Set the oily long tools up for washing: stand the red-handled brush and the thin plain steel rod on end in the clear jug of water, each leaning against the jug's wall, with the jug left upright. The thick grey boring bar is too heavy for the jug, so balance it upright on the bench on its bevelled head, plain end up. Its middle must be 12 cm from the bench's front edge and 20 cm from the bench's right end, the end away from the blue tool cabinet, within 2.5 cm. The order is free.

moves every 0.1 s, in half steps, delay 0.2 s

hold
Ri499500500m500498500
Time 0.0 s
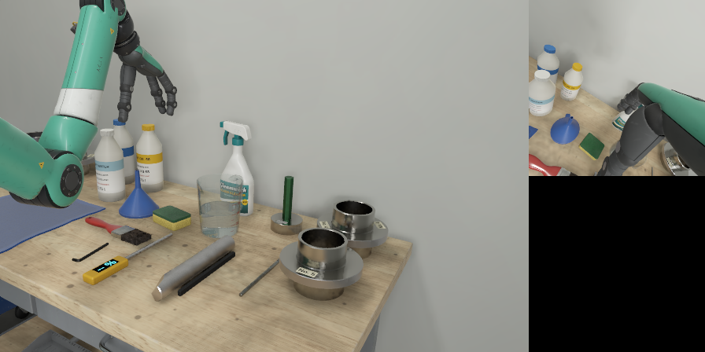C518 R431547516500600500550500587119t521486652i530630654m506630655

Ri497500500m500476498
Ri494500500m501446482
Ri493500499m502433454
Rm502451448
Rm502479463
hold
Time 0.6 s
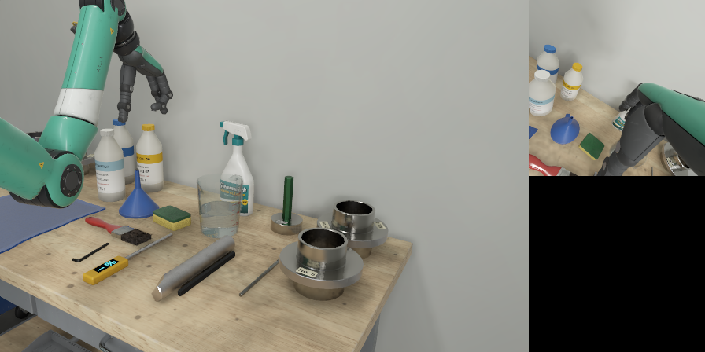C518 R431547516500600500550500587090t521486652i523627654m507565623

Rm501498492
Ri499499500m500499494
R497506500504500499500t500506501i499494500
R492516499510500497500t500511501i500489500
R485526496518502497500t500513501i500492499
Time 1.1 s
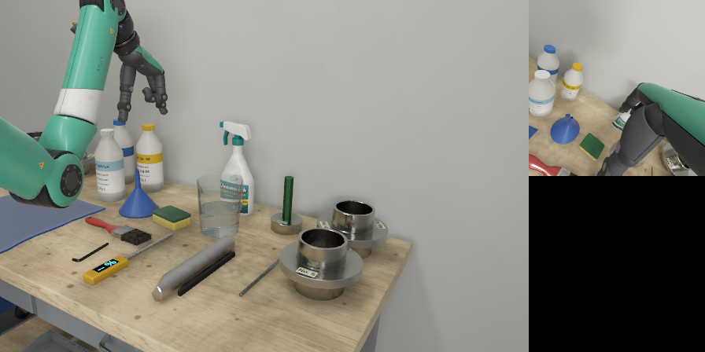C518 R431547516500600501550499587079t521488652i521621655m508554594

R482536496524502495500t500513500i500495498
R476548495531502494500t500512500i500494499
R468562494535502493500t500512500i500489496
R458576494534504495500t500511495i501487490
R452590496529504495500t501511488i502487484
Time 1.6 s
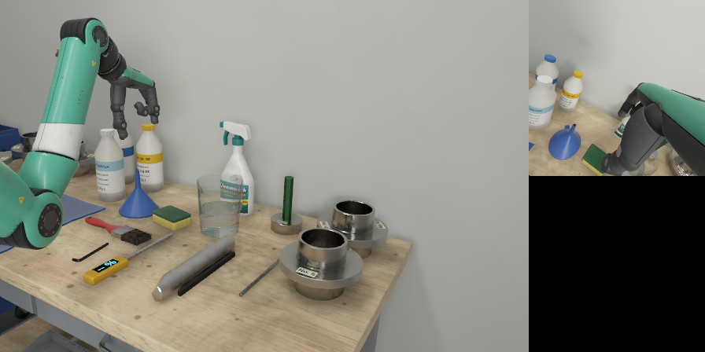C518 R426557516505597522551478584055t522506653i522609654m508554593

R446596498520504497500t502510484i503490485
R443596501507502500500t501505489i501497492
R445596504491502502500t501506491i501498496
R448594507478502504500
R450592507468500504500
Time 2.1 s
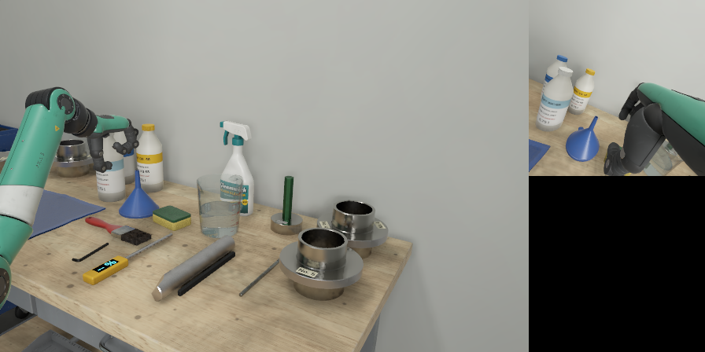C518 R412581516508592538552463577031t523521638i524592636m508554593

R454590509464500502500t501501499
R463582508466500501500t500500499
R469574506468498501500
R476560505476498501500
R481548504481500502500
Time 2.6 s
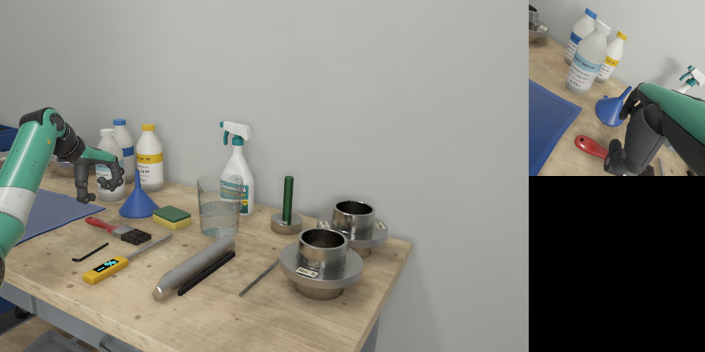C518 R400606517507599509553489584027t524525633i525591635m508554593

R488530501488500501500
hold
hold
R501498502500500500500
hold
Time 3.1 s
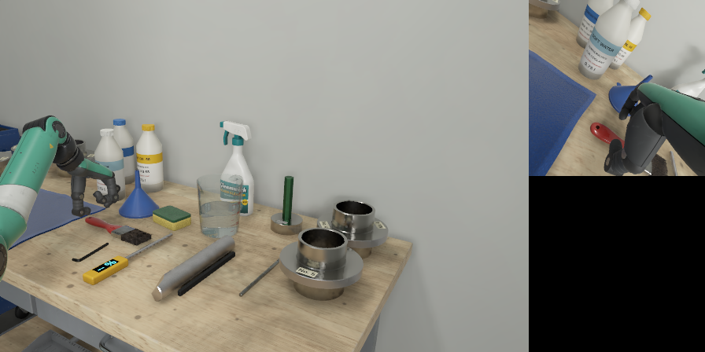C518 R396616517506600497553500585027t524525633i525591635m508554593

hold
R500508500
R499522498
R499530498
R500532500
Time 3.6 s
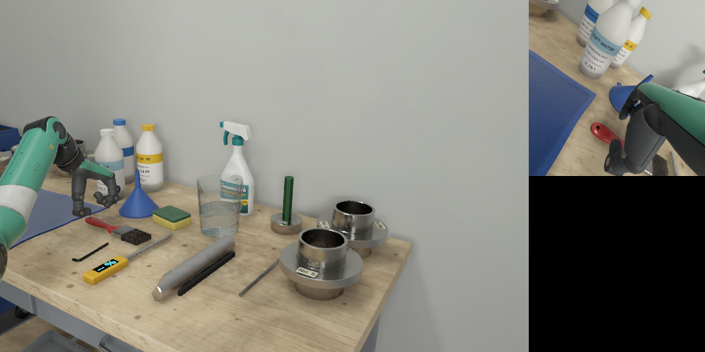C518 R396617517506600496553500585027t524525633i525591635m508554593

R500528500
R499524498
R499520498
R500516500
R500508500
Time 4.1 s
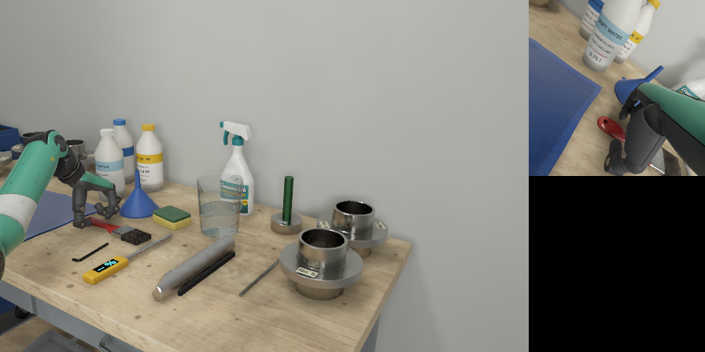C518 R396625517506600496553500585027t524525633i525591635m508554593

R500504500
Ri500500501
hold
hold
Rt500505501i500496501
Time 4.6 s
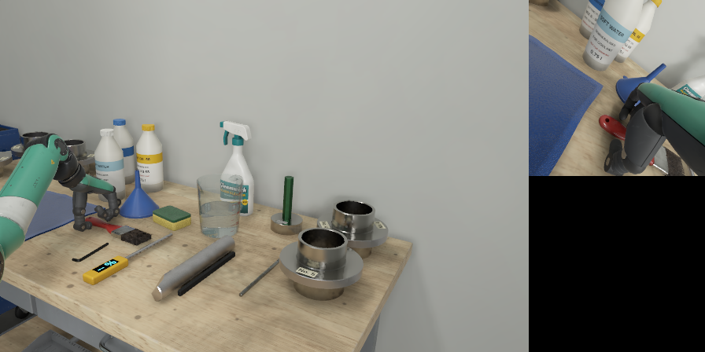C518 R396626517506600497553499585026t524525633i525590634m508554593

hold
Rt500504500i500496500
Rt500503500i500495501
hold
Rt500502500i500496501
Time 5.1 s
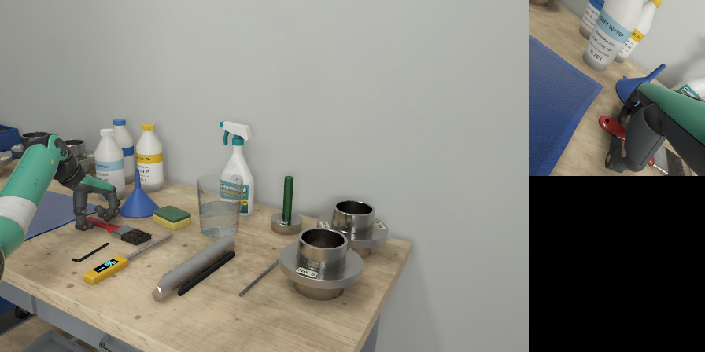C518 R396626517506600497553499585019t524530633i525586635m508554593

Rt500502499i500495500
Rt500502500i501495500
Rt500503500i501495500
Rt500499500i500500501
Rt500502498i500498499m500500498
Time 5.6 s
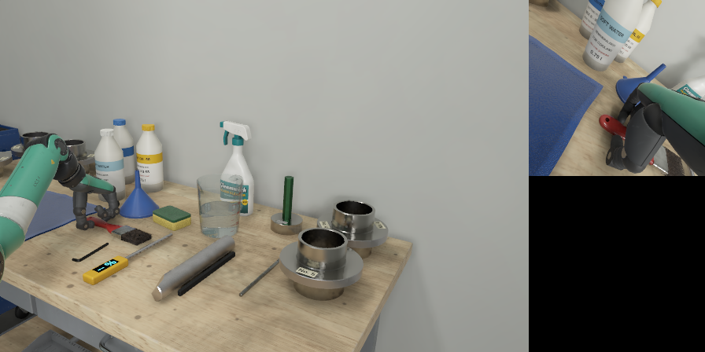C518 R396626517506600497553499585014t524533633i526580635m508554593

Rt501506498i501495498m500499496
Rt501508497i501493497
Ri501494498m500500496
Rt501508498i501492498m500500496
Rm500500496
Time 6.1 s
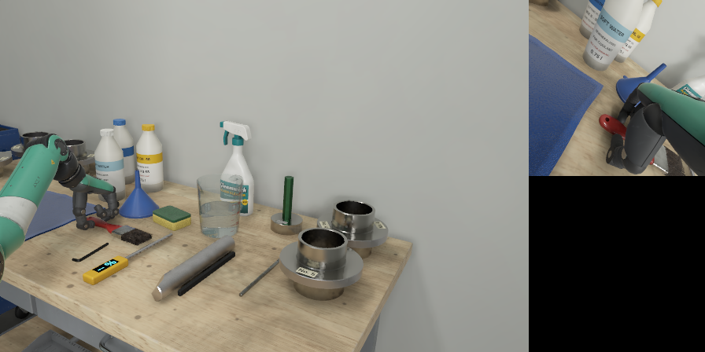C518 R396626517506600497553500585011t524535632i526579634m508553589

Rm500500496
Rm500500496
hold
R502498499m500500496
R502492499501500504500
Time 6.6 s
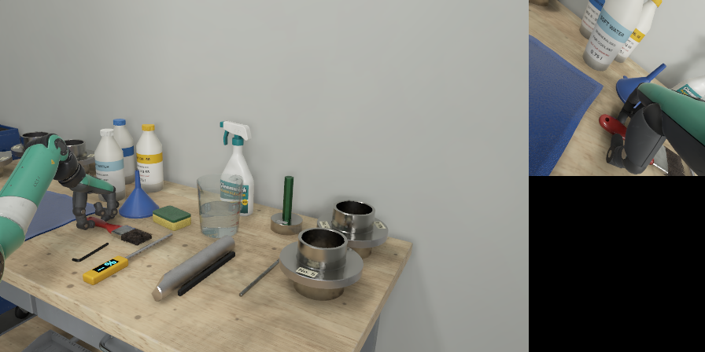C518 R396626517506600497553500585011t524535633i526579635m508554583

R502488499503500508500
R502484499506500508500m500502499
R500482500506500508500
R500480500504500509500
R503476498508500511500
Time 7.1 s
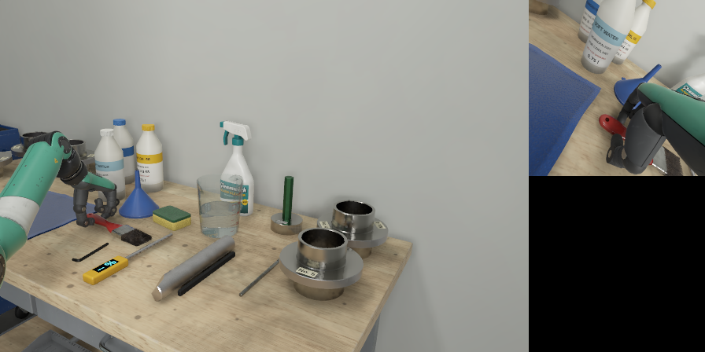C518 R396623517501600500553500585012t524535633i526579635m508555579

R506470495514500512500
R508466494521502514500
R510458493526504518500
R514454489529504518500
R516452488530506520500
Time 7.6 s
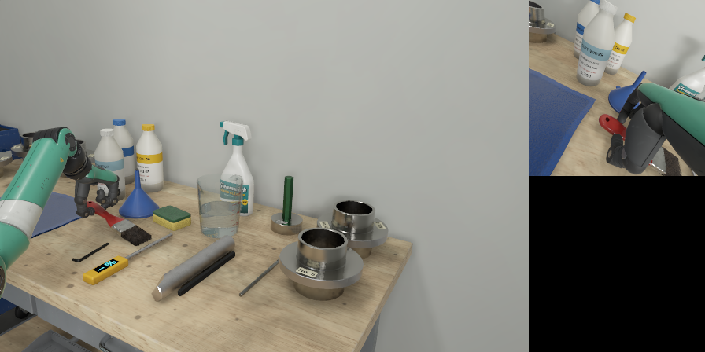C518 R397615516489598514554494584012t524535633i526579635m508555579

R520452487530508523500
R522454486530508523500
R524456485530508520500
R527460482529508521500
R528464481530510523500
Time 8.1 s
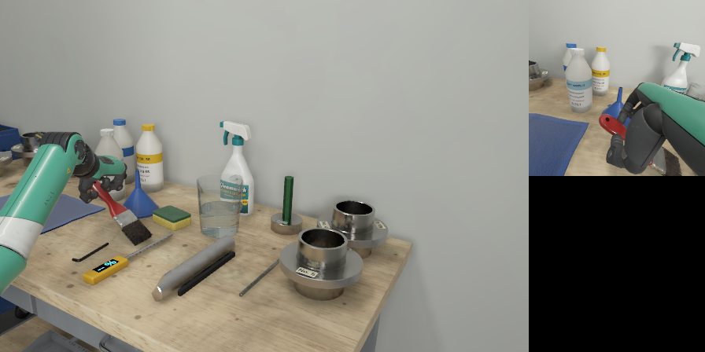C518 R402602514472586542562483577012t524535633i526579635m508556579

R530466480528510524500
R531468479527512522500
R534472479527512522500
R535474476525512523500
R536478475525514523500
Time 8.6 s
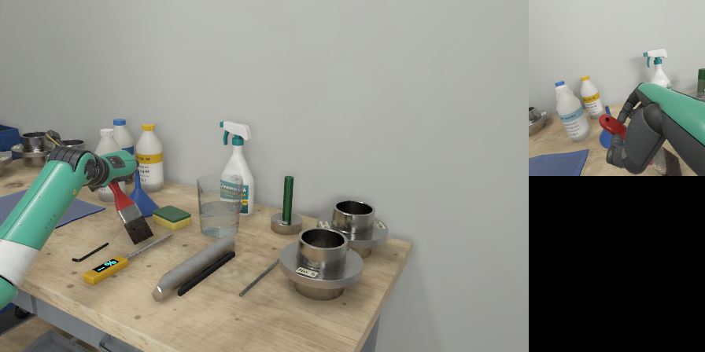C518 R410590509460562568574478563012t525535633i526579635m508556579

R536480475525516523500
R539482475524516525500
R543480475522514526500
R546478475522514526500
R553466477522516526500
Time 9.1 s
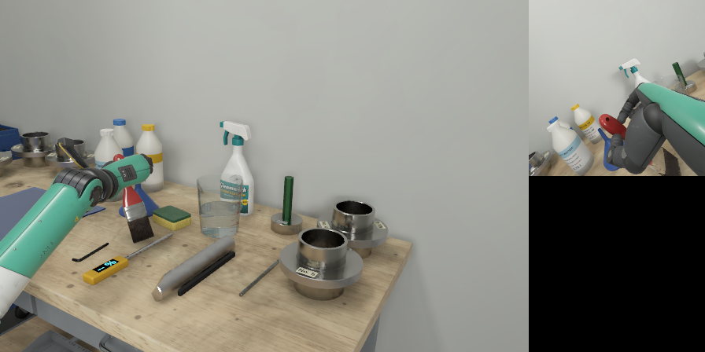C518 R421582503459534585586485548012t524535633i526579635m508556579

R559450478521518527500
R561432484517516522500
R558420491512514516500
R554412499508514511500
R552406506505512506500
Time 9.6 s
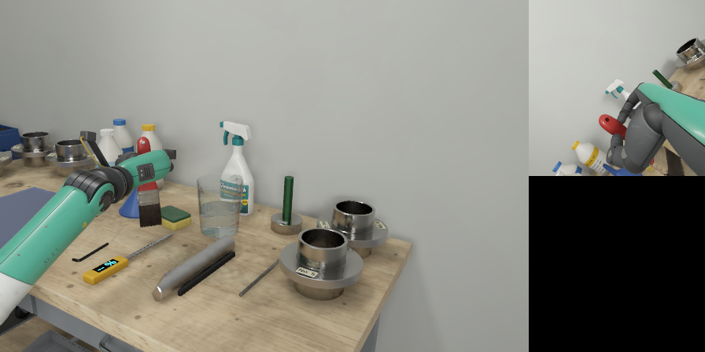C518 R437566498467510594594498533012t524535633i526579635m508556579

R556408511501510502500
R561414514500510500500
R570426517500508500500
R580446520500508500500
R580468520
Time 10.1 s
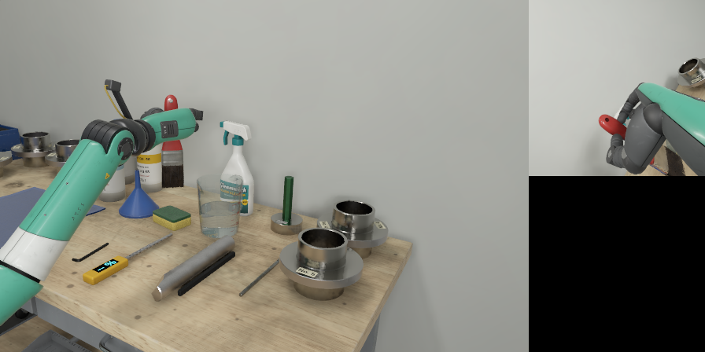C518 R452544501475507597597500525012t524535633i526579635m508556579

R574486519500504500500
R568498516
R558504514
R548506511
R537504509
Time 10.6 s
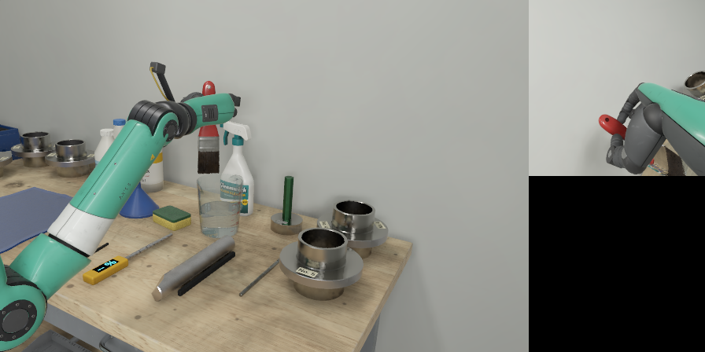C518 R473538506478507597598500522012t524535633i526579635m508556579

R522504506500502500500
R508500501
hold
hold
R498502501
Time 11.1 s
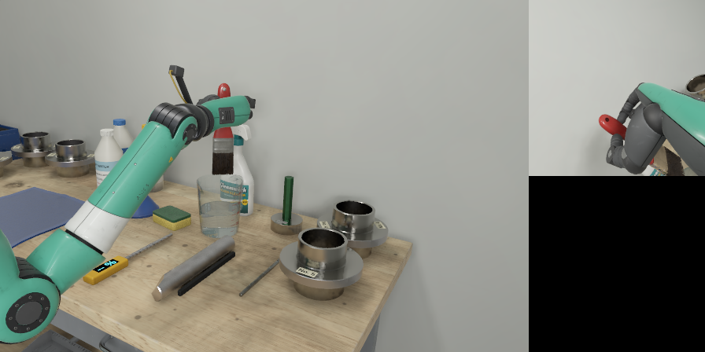C518 R480539507479507597598500521012t524535633i526579635m508556579

R498516501
R497534502
R497552502
R498566504
R498578504
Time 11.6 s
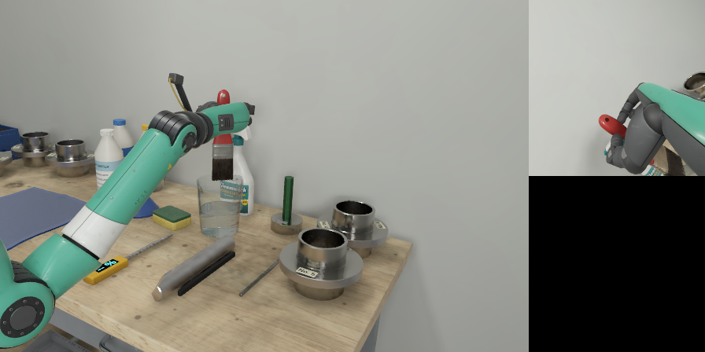C518 R480546508479507597598500521012t524535633i526579635m508556579

R497584502
R498586501
R498584501
R500570500
R500556500
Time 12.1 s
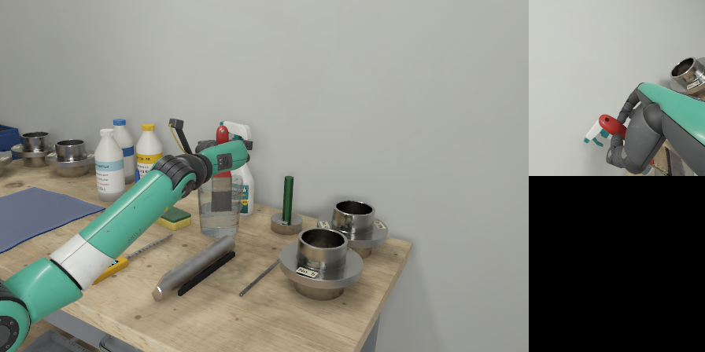C518 R479569509479507597598500521012t524535633i526579635m508556579

R499546508493502498500
R496538521485500496500
R495526529479500496500
R494516535476500495500
R493510538475500497500
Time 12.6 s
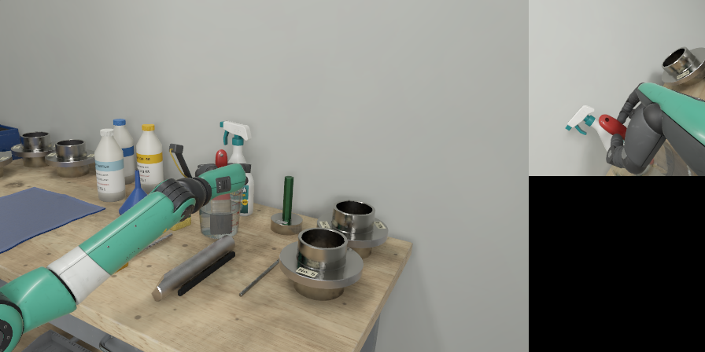C518 R479581512479514597598500521012t524535633i526579635m508556579

R495510536473502498500
R494512535475502497500
R494512532476500495500
R495512529478500497500
R497508525480500497500
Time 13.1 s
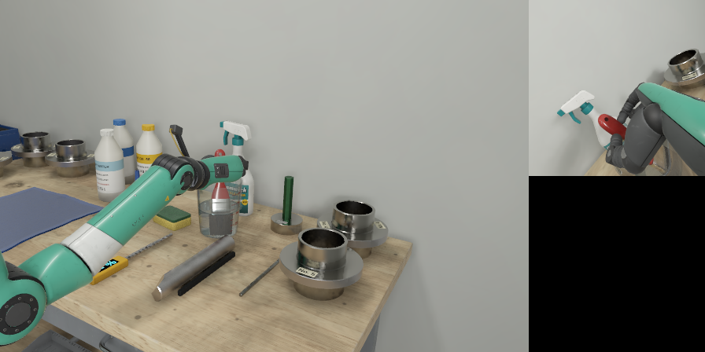C518 R477584522481539590598501520012t525535633i526579635m508556579

R497506520485500496500
R498502514489500498500
R499500508494500499500
hold
hold
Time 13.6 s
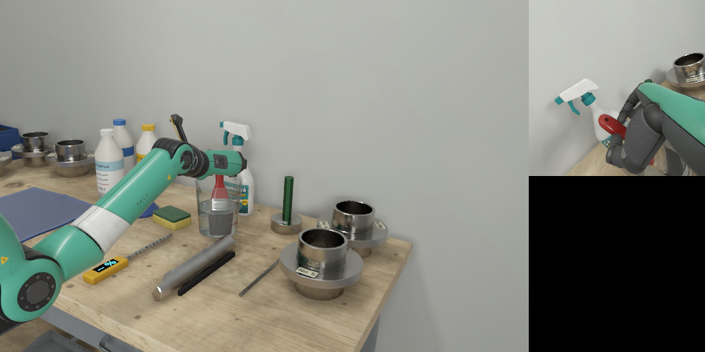C518 R476586527482550585598501520012t525535633i526579635m508556579

hold
Rt500504499i501496499
Rt501500500i500499500
Rt500499500i500501500
Rt500498500i500501500
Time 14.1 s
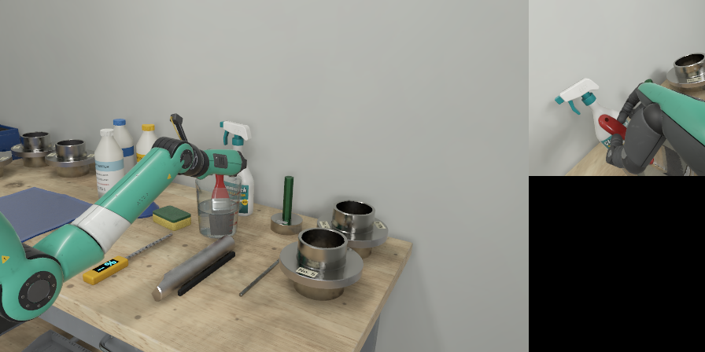C518 R476586527482550585598501520012t525535634i526579635m508556579

Rt500497499i500502499
Rt500497499i500502499
Rt500495500i499507500m500499505
Rt499497500i499506500m500500507
Rt499499500i499504500m500500507
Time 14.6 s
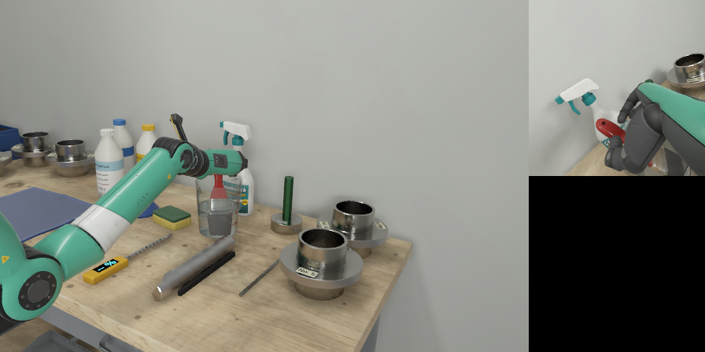C518 R476586527482550585598501520018t525531633i526582635m508555579

Rm500500507
Rm500499506
Rm500499505
R500498497m500500503
hold
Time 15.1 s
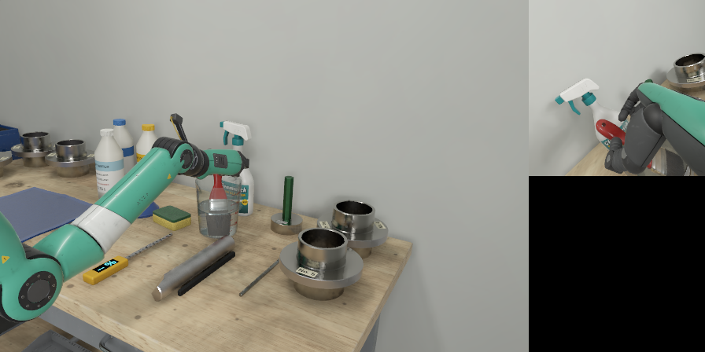C518 R476586527482550585598501520022t524529633i525587635m508554591

R502496493
R502490486
R503482478
R507476472
R509466463
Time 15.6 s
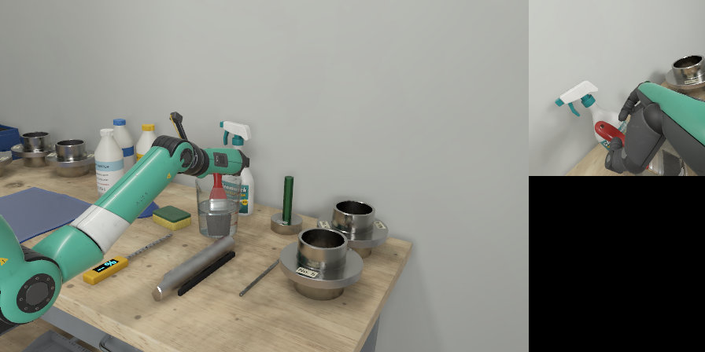C518 R476584525482550585598501520022t524529633i525587635m508554593

R509454453497502500500
R513466438490508503500
R518498424480514503500
R520526420472518503500
R520540420469520506500
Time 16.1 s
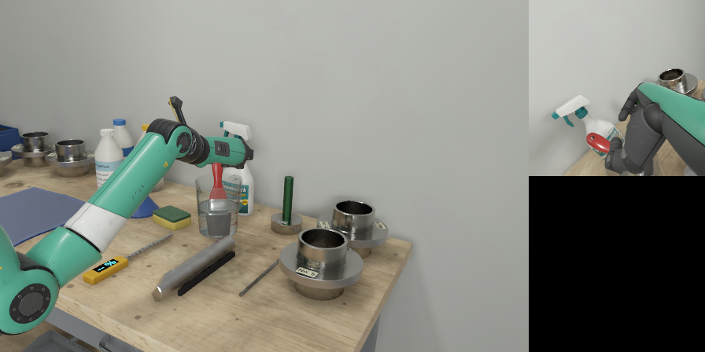C518 R480577508487556582599504514022t524529633i525587635m508554593

R521542419468522504500
R521542419470524503500
R522542416468524501500
R522540413470524500500
R522540413470526500500
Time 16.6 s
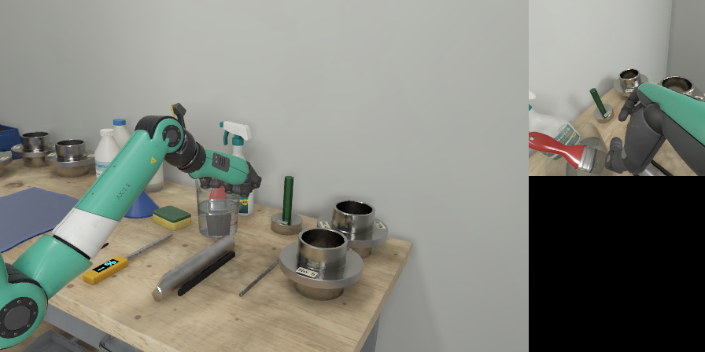C518 R486588487499575567599508493022t524529633i525587635m508554593

R522540413470526500500
R523542415470526500500
R522544420470524503500
R520548430468522507500
R520550437467520510500
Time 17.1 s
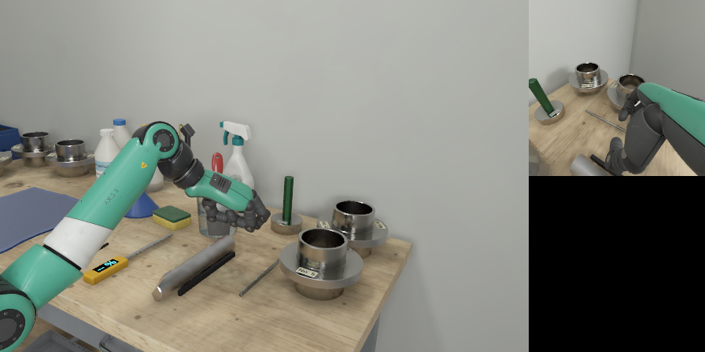C518 R493601460511591541594503467022t524529633i525587635m508554593

R519550446470518510500
R516546455473514511500
R512538463476512508500
R509528473482510506500
R506518481488506504500
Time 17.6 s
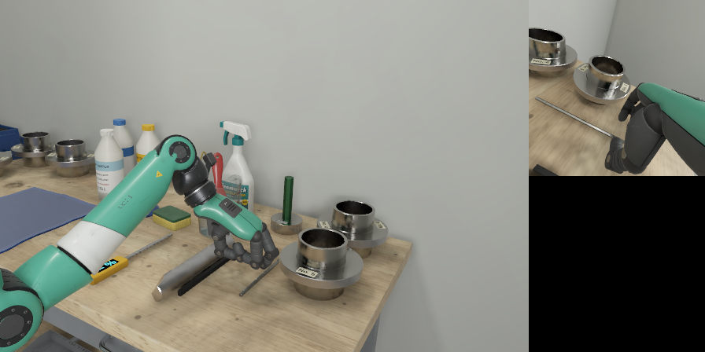C518 R497613446508598517588501453022t524529633i525587635m508554593

R502508493494502502500
hold
hold
hold
R500514500t500505500i501495500
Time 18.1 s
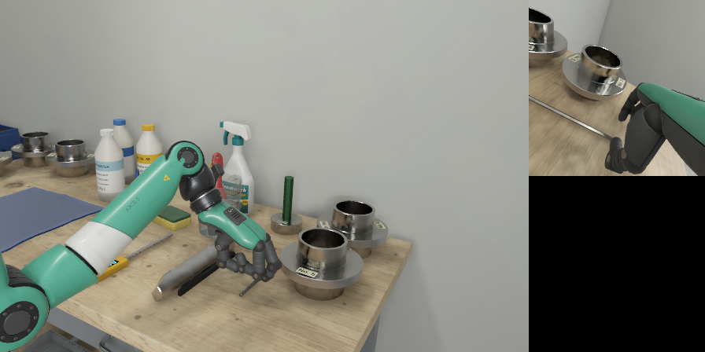C518 R498616442505599509586500450022t524529633i525587635m508554593

R497526500
R497530500i501495500
R498528501i500496500
R498524501t500501500
R498520501t500502500
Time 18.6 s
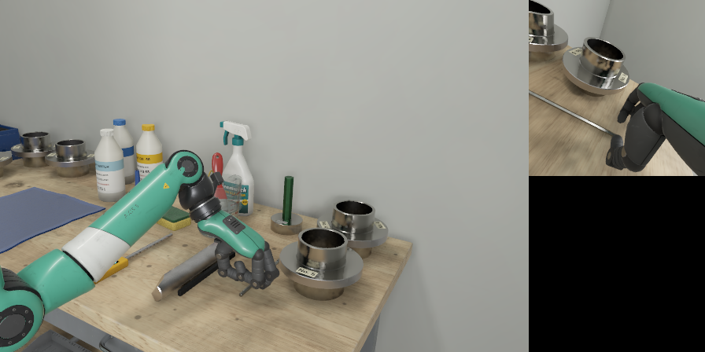C518 R498622442505599509586500450014t524534633i526581635m508554593

R500516500t500499500
R500512500t500501499i500497499m500500499
R500506500t500501500i500499500m500499500
Rt500501500i500499500m500500499
Rt500503499i500498499m500500498
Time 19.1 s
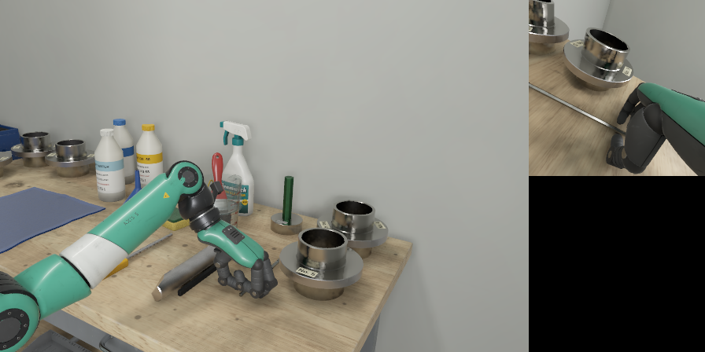C518 R498626442505599509586500450011t524535633i526578635m508554592

Rt500501500i500501500m500500501
Rt500502501i500498501m500500501
Rt500504501i500496501
hold
Rt500504500i501495500
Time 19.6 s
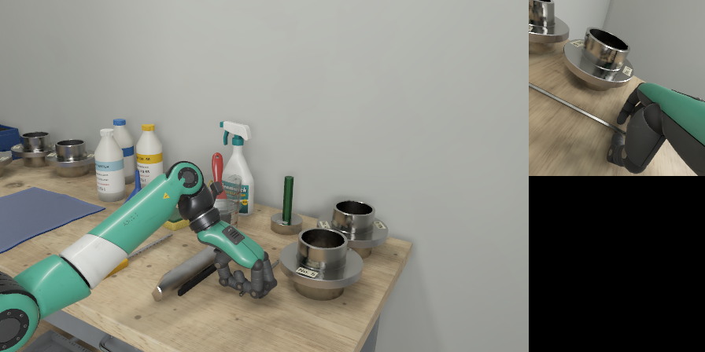C518 R498626442505599509586500450008t524537633i526578635m508554593

Rt500503500i501495500
Rt500503500i501495500
Rt500503500i501495500
Rt500504500i500495500
Rt500504500i500496500
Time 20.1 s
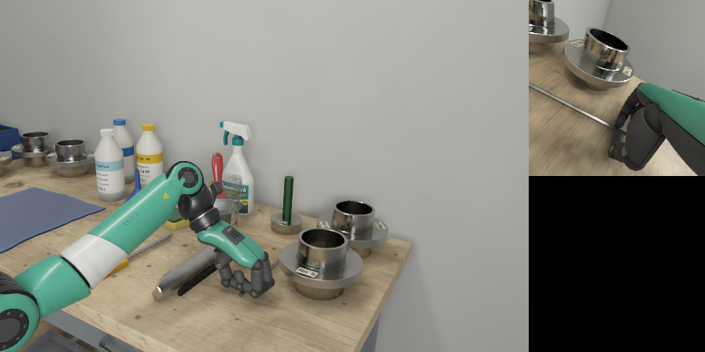C518 R498626442505599509586500450000t524543633i528570636m508554593

Rt500500499i500499500
Rt500502498i500498498m500500499
Ri500497498m500500497
Rt501504499i501496498m500499496
Rt500503499m500500496
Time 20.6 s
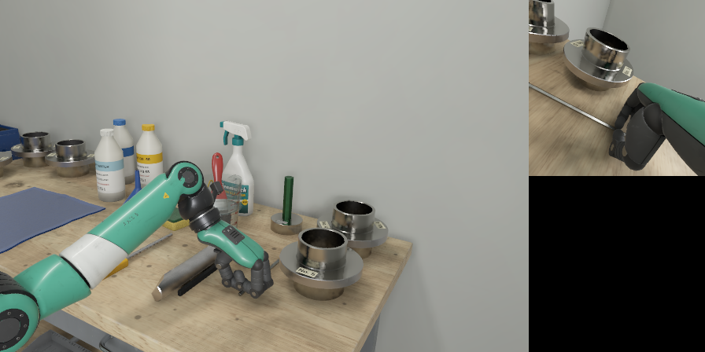C518 R498626442505599509586500450000t524545633i528567635m509554592

Rt500504499m500500496
Ri500496498m500500497
Rt500505498i500495497m500500496
hold
R500496500498500501500t501506498i501494497m500500497
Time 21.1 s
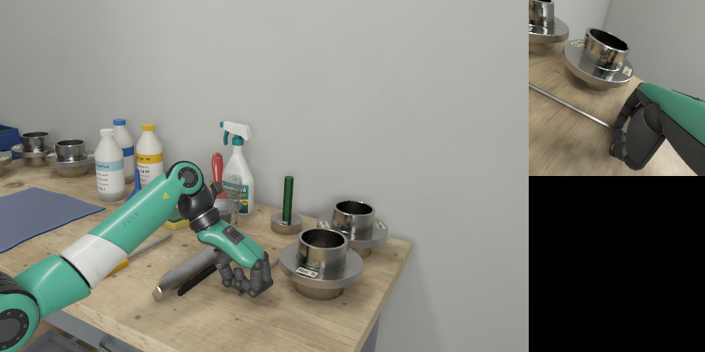C518 R498626442506599509586500450000t524545633i528567635m509554586

R500490500497500502500t501507497i501493496m500501497
R501484502495500504500
R501482502494500505500m500501497
R501480502491500504500
R501480502490498503500
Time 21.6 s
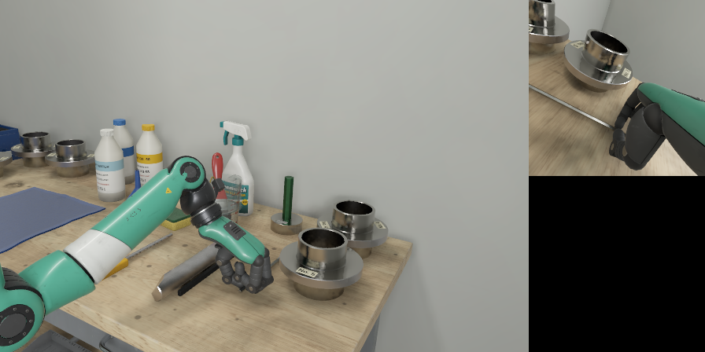C518 R498624442503600506586500450000t524545633i528567636m509555581

R500480503488498497500
R500480503484498492500
R500476503478496487500
R498472504474494482500
R496470505473494481500
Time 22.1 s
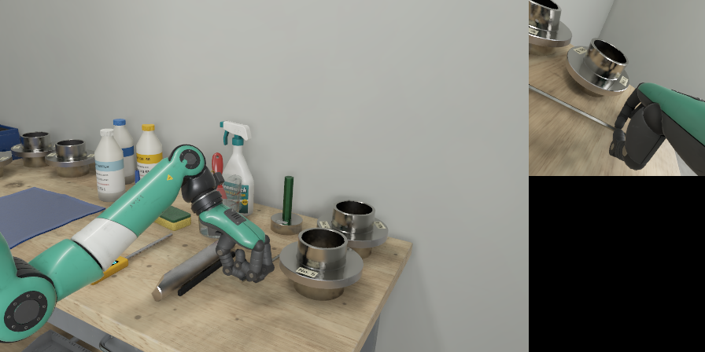C518 R498617442508599491587489452000t524545633i528567636m509555580

R499470506470494480500
R499470506468492481500m500501499
R499470506471490482500
R499470506471490482500
R498470504470490483500
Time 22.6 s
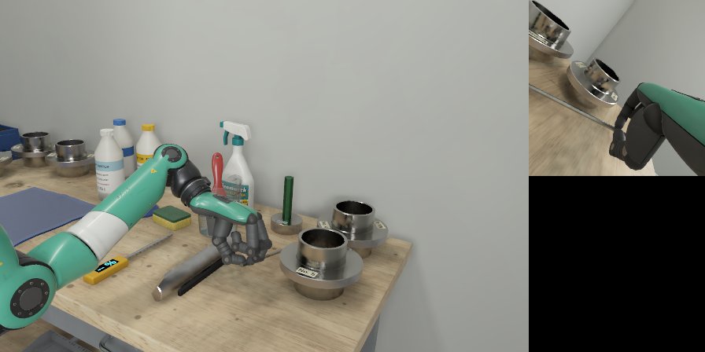C518 R498609443525591468586464464000t524545633i528567636m509556579

R499470506470488483500
R499470506470488483500
R500470507470486483500
R500470507471486485500
R501472504471486485500
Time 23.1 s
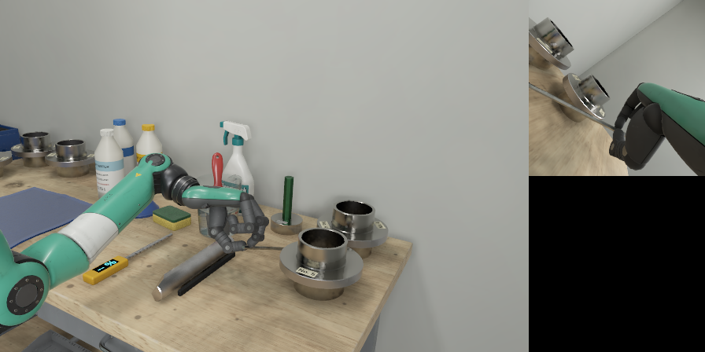C518 R499599444546571446580441490000t524545633i528567636m509556579

R502472506472484486500
R502472509470482487500
R503472508470482487500
R502472506472482489500
R503472508472480489500
